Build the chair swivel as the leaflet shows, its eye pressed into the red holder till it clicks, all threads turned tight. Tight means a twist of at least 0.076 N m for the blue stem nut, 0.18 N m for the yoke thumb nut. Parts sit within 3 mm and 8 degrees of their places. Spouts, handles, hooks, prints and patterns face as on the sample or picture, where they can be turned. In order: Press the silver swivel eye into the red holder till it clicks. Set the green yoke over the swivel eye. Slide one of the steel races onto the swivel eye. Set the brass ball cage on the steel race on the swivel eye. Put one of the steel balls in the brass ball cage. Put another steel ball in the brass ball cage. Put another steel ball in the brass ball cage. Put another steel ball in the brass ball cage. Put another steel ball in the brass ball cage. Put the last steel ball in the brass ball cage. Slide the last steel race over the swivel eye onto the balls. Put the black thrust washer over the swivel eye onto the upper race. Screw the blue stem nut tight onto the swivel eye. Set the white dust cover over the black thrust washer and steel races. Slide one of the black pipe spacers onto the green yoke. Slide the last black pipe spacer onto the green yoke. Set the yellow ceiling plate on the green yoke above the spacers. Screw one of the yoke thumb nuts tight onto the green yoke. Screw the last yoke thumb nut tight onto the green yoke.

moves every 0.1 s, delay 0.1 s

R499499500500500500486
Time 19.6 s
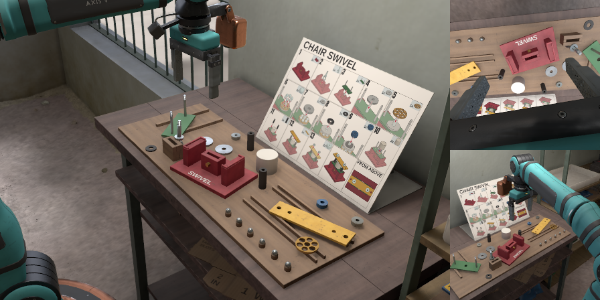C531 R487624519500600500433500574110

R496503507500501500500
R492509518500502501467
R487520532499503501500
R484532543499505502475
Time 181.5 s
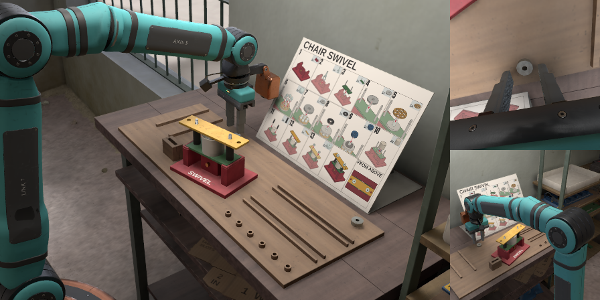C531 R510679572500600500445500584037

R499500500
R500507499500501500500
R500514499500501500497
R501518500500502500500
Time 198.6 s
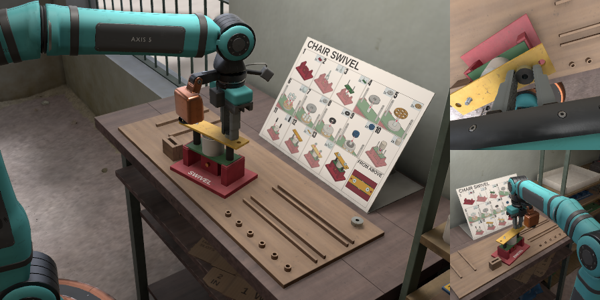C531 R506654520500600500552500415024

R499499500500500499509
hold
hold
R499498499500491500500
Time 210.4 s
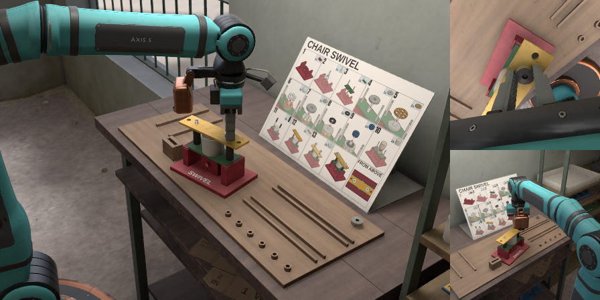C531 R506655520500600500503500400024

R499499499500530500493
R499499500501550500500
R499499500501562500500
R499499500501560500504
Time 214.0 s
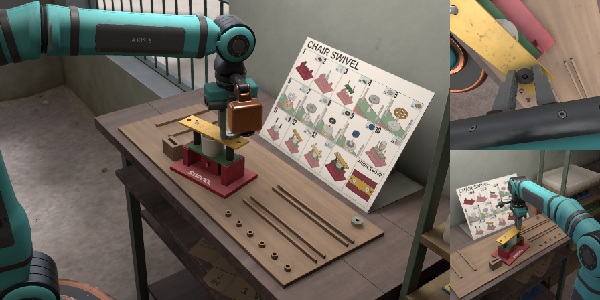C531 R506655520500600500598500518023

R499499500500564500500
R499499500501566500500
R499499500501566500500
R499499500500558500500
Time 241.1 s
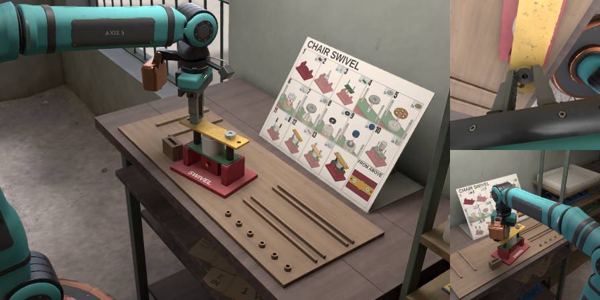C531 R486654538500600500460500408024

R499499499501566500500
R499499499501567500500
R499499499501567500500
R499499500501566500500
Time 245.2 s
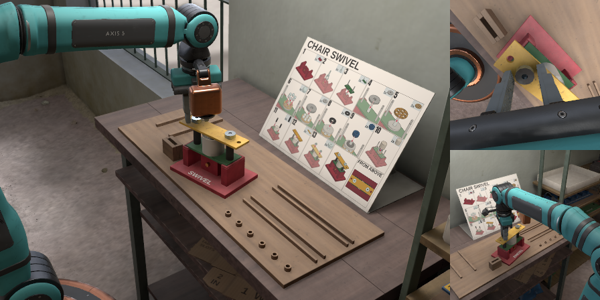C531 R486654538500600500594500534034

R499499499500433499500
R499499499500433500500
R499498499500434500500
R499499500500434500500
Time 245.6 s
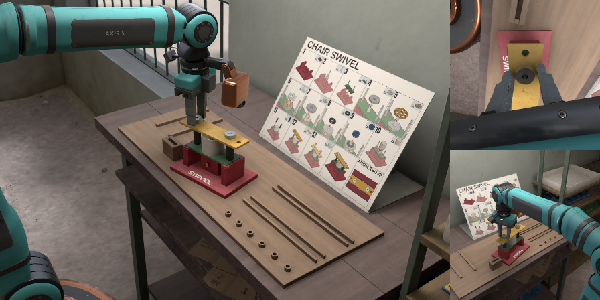C531 R486654538500600500539500592034

R499499500500434499500
R499499499500433499500
R499499499500433499500
R499499499500433500500
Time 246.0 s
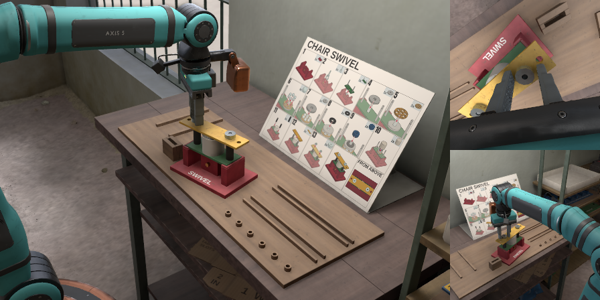C531 R486654538500600500460500591034

R500499500500434500500
R500499500500434500500
R500499500500434500500
R499499499500433500500
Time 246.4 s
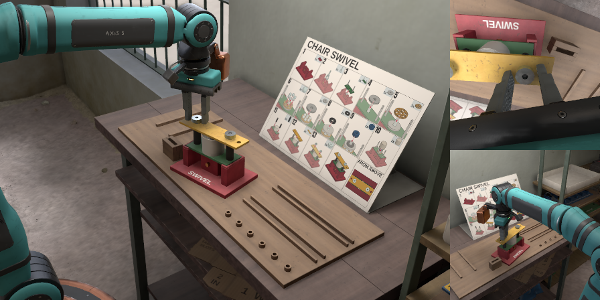C531 R486654538500600500405500533034

R499499499500433500500
R499499499500434500500
R499499500500434500500
R499499500500434500500
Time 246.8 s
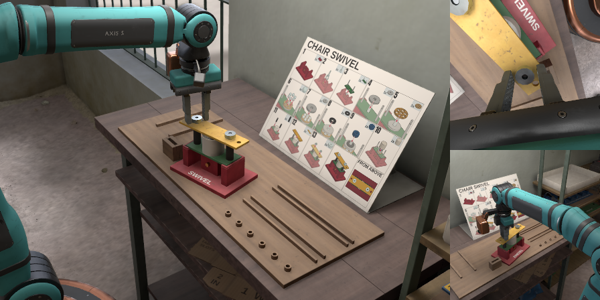C531 R486654538500600500412500453034

R499499499500433500500
R499499499499433500500
R500499499499433500500
R500499500499446500500
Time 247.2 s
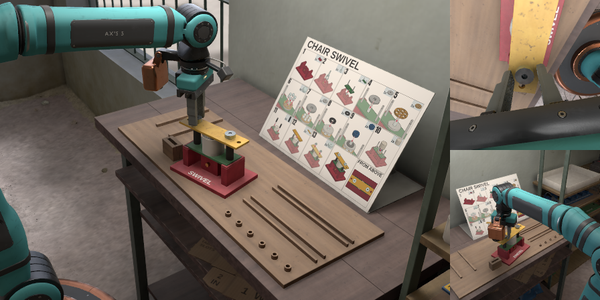C531 R486654538500600500475500403034

R500499500500468500500
hold
hold
R499499499500500500485
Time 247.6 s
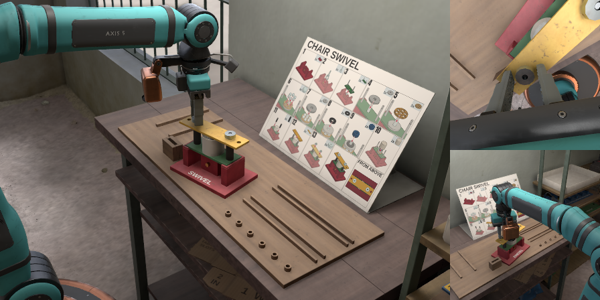C531 R486654538500600500523500403034

hold
hold
hold
R499499499500512500492
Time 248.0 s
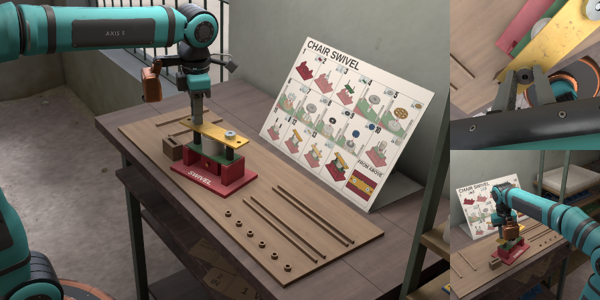C531 R486654538500600500523500403024

R499499499500534500500
R499499499500554500500
R499499499500564500500
R499499499500566500500
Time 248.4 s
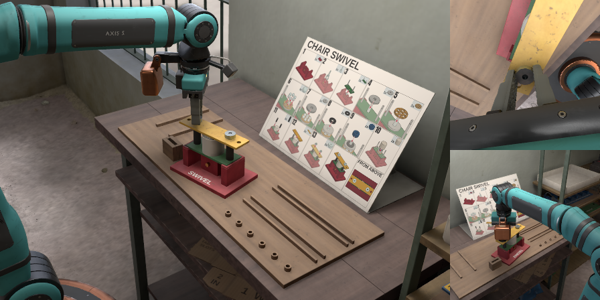C531 R486654538500600500480500402024

R499499500500566500500
R499499500500566500500
R499499500500567500500
R499499500501567500500
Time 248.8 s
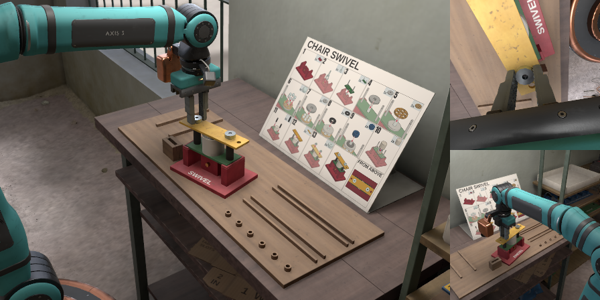C531 R486654538500600500415500448024

R499499500501567500500
R499499500501566500500
R499499500501566500500
R499499500501566500500
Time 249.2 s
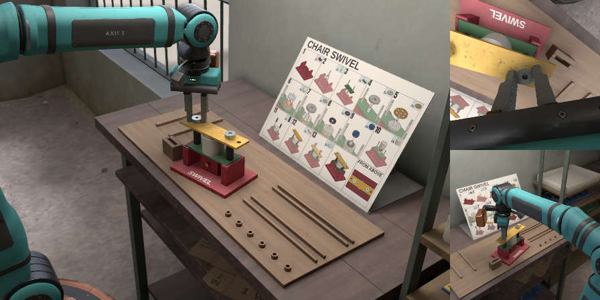C531 R486654538500600499404500527024

R499499500501567500500
R499499500501567500500
R499499500501567500500
R499499499501566500500
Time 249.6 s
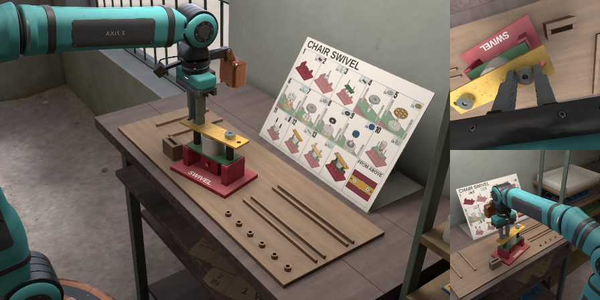C531 R486655538500600499455500589024

R499499499501566500500
R499499499501566500500
R500499500501567500500
R500499500500567500500
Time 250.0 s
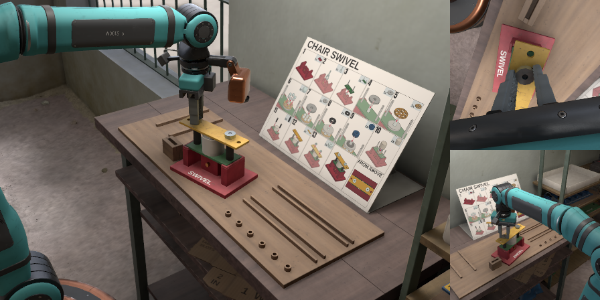C531 R486655538500600500534500594024

R500499500500567500500
R500499499501558499500
R499499499500544499500
R499499499500531499500
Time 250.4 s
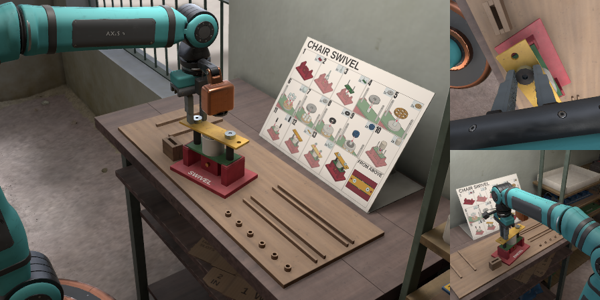C531 R486655538500600500590500544024

R499499499500524500500
R499499499500522500500
R499499499500522499500
R500499499500530499500
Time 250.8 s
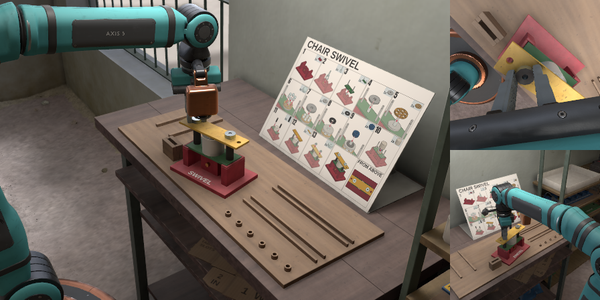C531 R486655538499600500599501513024

R500499499500544499500
R500499499500557500500
R500499499500564500500
R499499500500554500500
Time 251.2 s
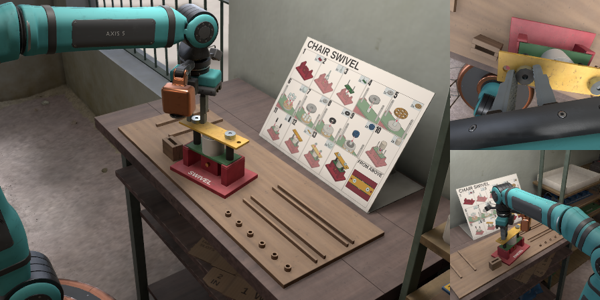C531 R486655538499600500591500459024

R499499500500533500500
hold
hold
hold
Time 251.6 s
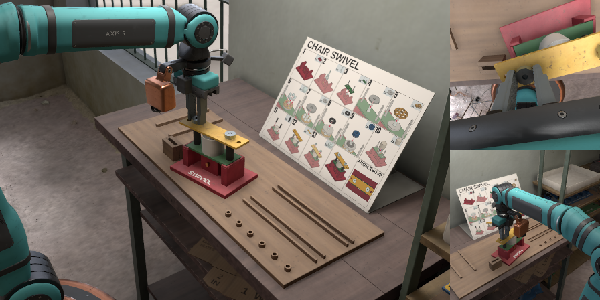C531 R486655538500600500568500427024

hold
R499499499500500499510
R499499499500500499509
hold
hold
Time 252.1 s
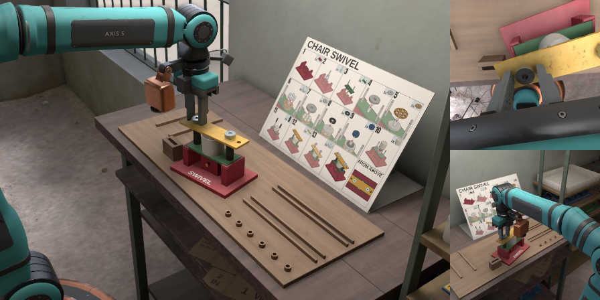C531 R486655538500600500568500427033

R500499500500487500500
R499499500500466500500
R499499500500446500500
R499499499500436500500
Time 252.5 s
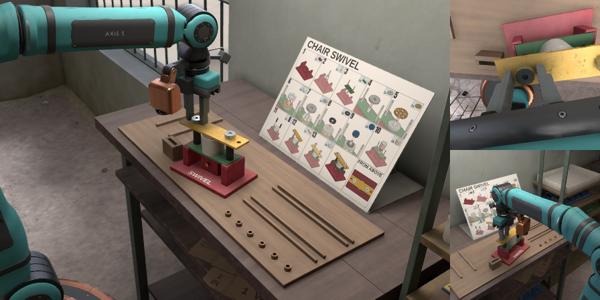C531 R486655538500600500584500446033

R499499499500434500500
R499499499500434500500
R499498500500434499500
R499498500500433499500
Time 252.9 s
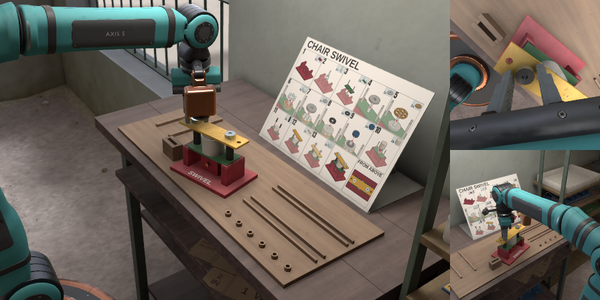C531 R486655538499600500594501533033

R499499500500433499500
R499499499500433499500
R500499499500434499500
R499499499500434499500
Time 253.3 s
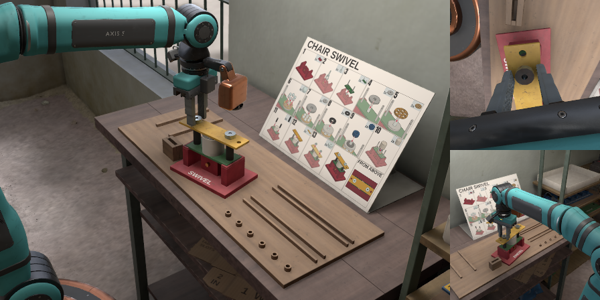C531 R486655538500600500549500587033

R499499500500434500500
R499499500500433500500
R500499499500433500500
R499499499500433500500
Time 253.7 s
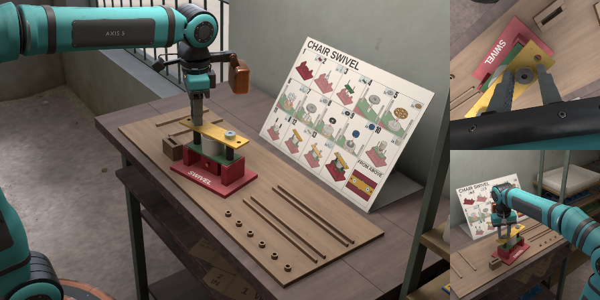C531 R486655538500600500469500595033

R499499499500434500500
R499499500500434500500
R499499500500434500500
R499499499500433500500
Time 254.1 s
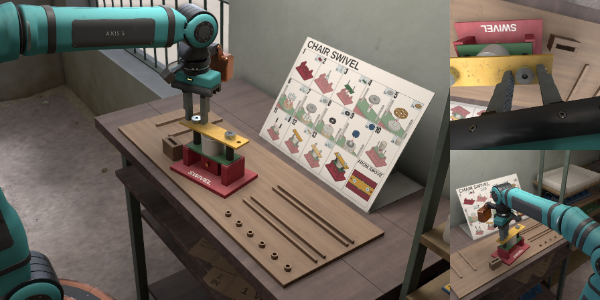C531 R486655538500600499409500542033

R499499499500433500500
R500499499500434500500
R500499500500434500500
R500499500500434500500
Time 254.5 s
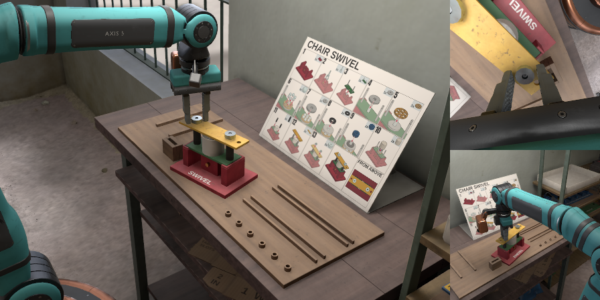C531 R486655538500600500407500462033

R499499500500433500500
R499499499500433500500
R499499499500433500500
R499499499500434500500
